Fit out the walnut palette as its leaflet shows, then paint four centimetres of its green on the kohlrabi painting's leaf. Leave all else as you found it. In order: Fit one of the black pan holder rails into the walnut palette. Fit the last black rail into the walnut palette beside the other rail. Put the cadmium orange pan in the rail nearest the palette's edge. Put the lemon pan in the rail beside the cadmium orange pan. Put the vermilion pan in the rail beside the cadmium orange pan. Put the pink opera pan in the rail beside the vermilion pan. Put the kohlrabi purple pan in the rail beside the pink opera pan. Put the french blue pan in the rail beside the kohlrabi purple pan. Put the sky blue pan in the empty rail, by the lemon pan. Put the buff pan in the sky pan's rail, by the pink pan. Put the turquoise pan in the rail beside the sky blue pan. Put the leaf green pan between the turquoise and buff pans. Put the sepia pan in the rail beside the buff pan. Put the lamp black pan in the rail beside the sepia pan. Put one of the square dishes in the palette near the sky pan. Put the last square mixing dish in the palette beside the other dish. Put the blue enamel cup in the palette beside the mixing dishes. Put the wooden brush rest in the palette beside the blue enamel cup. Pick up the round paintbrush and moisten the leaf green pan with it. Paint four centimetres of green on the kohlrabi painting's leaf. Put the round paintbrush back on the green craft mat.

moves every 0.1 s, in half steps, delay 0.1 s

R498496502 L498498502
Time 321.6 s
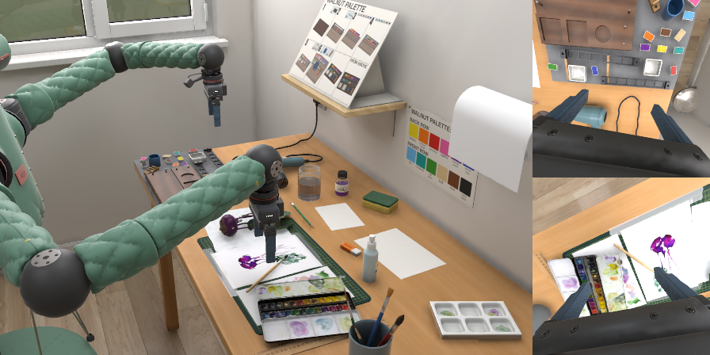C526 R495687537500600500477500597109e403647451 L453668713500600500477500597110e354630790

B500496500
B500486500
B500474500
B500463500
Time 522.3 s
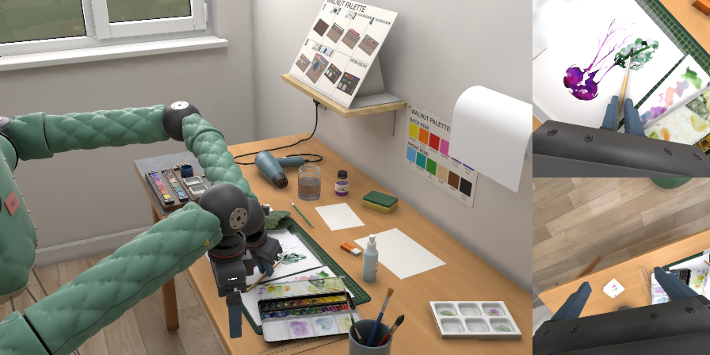C526 R479672457500600500477500597109e378649389 L497714551521593531583500444018e433645649

hold
L498494500
L498480500
L498462502
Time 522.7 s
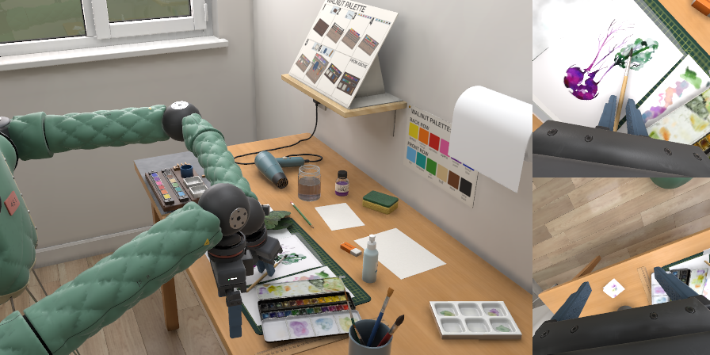C526 R479672457500600500477500597109e378649389 L497713551521593531583500444018e433644649

L493442503
L487426506
L472418510e495458503
L456420512
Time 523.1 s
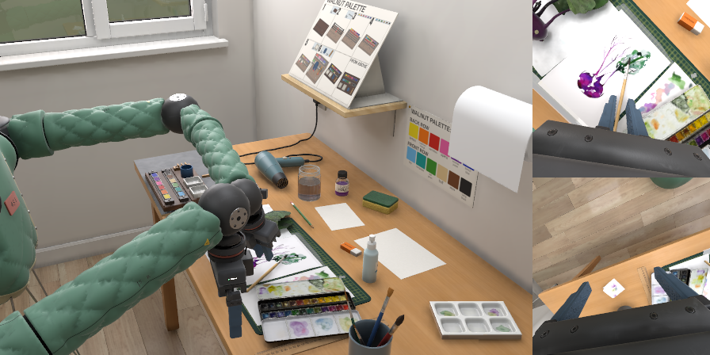C526 R479672457500600500477500597109e378649389 L495700552521593531583500444018e432639650

L445422516
L441432518e489452517
L447444517e484432512
L460458512e490452503
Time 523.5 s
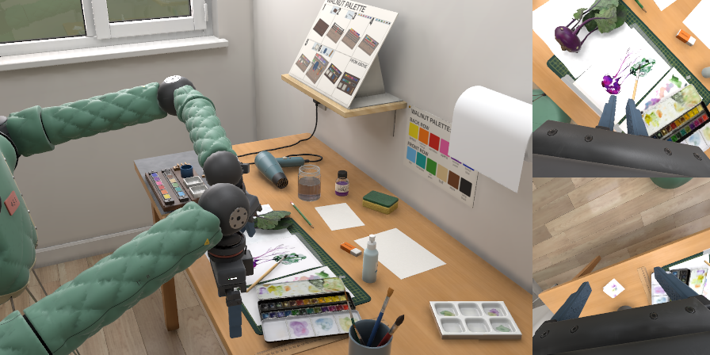C526 R479672457500600500477500597109e378649389 L483685555522592531582500443018e430627657

L479478507
hold
L498498502
hold
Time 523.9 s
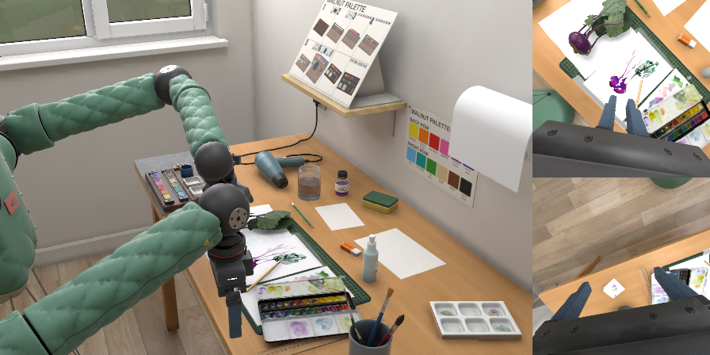C526 R479672457500600500477500597109e378648389 L480681556521593531582500443018e428620659

hold
hold
hold
hold
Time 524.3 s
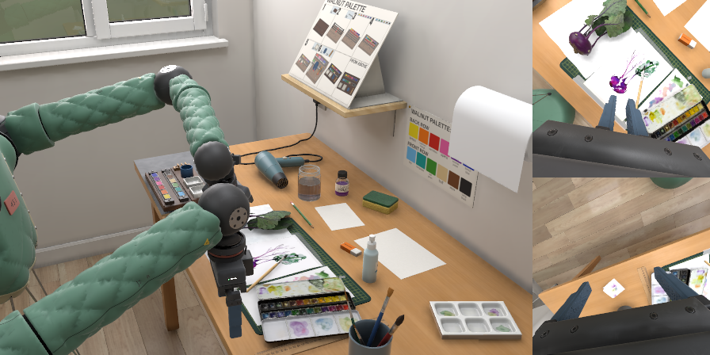C526 R479672457500600500477500597109e378648389 L480681556521593531583500444018e428620659

L495488481500500498540
L492478458500500498540
L489468440500500500540
L488464430500500500540e505482424
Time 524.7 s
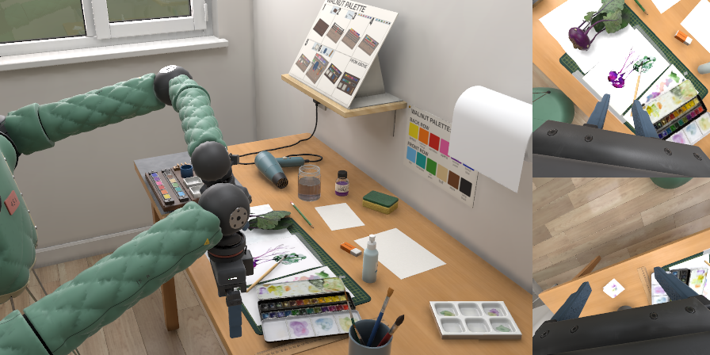C526 R479672457500600500477500597109e378648389 L479678550522592532583500444049e428619655

L486462427500500500540e494450414
L486460427500500500532e492454414
L489466440e499482427
L492478458e502500448
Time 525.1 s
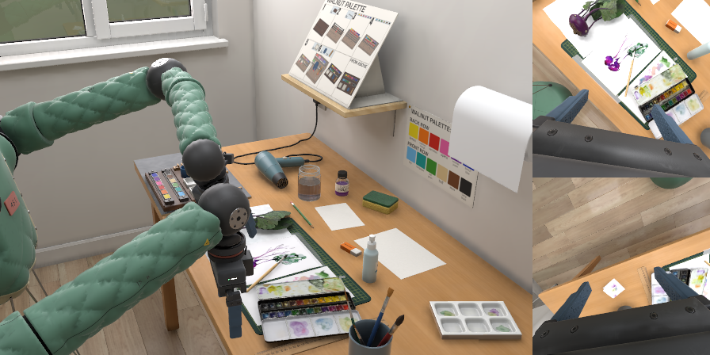C526 R479672457500600500477500597109e378649389 L476671534521592532583500444110e427610639

L495486479
hold
hold
hold
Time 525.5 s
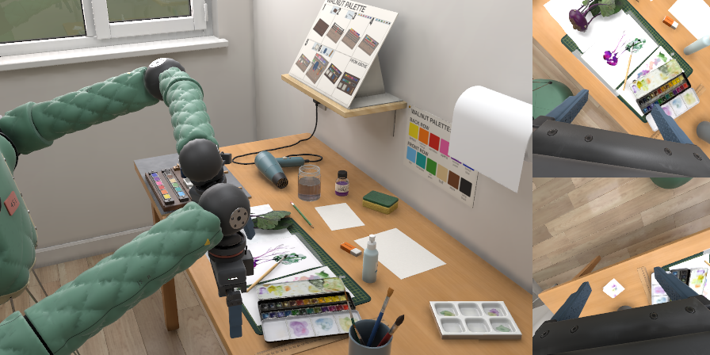C526 R479672457500600500477500597109e378649389 L476669530521592532583500444110e427608633

hold
hold
L498496502
hold
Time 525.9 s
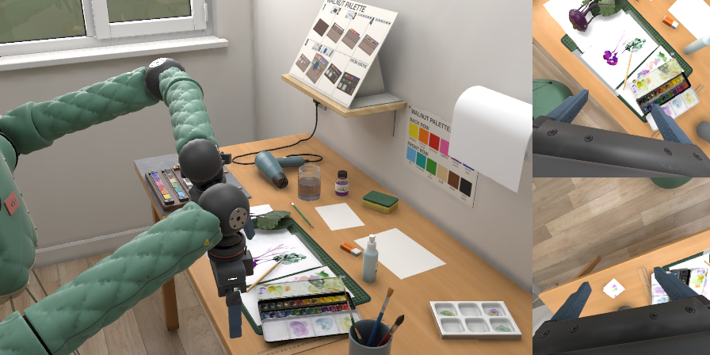C526 R479672457500600500477500597109e378649389 L476669529522592532583500444110e427608633

hold
hold
hold
hold
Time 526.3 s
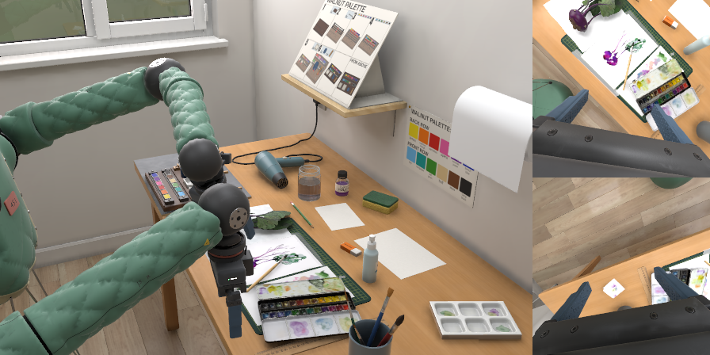C526 R479672457500600500477500597109e378649389 L476669529521592532583500444110e427608633

hold
hold
hold
hold
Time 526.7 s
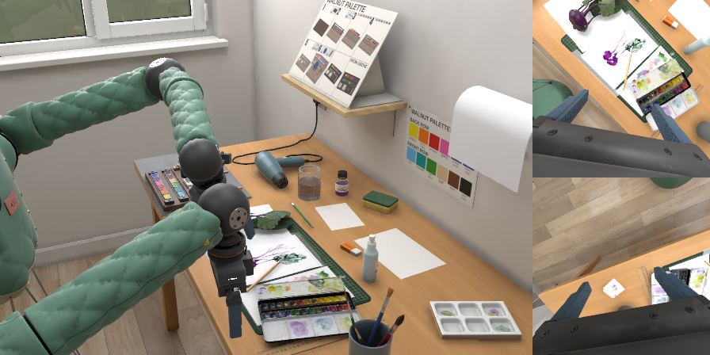C526 R479672457500600500477500597109e378649389 L476669529522592532583500444110e427608633

done
